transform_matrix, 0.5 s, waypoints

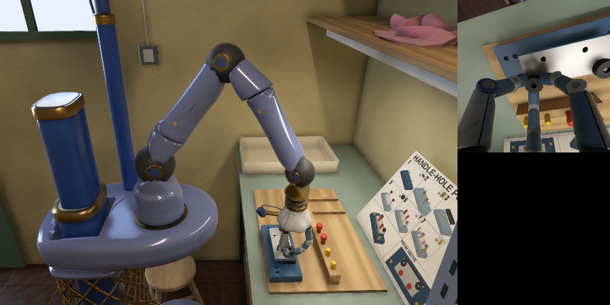R 434 -115 75, -2 -1 -100, 71 71 -2, 20, tips 0 -19 145, 17 9 146, -14 8 146. Base. Camera 229 -823 744, 4 89 -45, 100 -5 -1
matrix: -0.707 0.707 -0.017 0.434 0.707 0.707 -0.008 -0.115 0.007 -0.018 -1.000 0.075; gripper: 0.020; thumb: 0.000 -0.019 0.145; index: 0.017 0.009 0.146; middle: -0.014 0.008 0.146
base: 0.000 0.000 0.000

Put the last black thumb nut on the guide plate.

matrix: 0.384 0.923 -0.018 0.432 0.923 -0.384 -0.013 -0.115 -0.019 -0.012 -1.000 0.073; gripper: 0.005; thumb: 0.000 0.000 0.136; index: -0.009 -0.005 0.129; middle: 0.009 -0.003 0.130
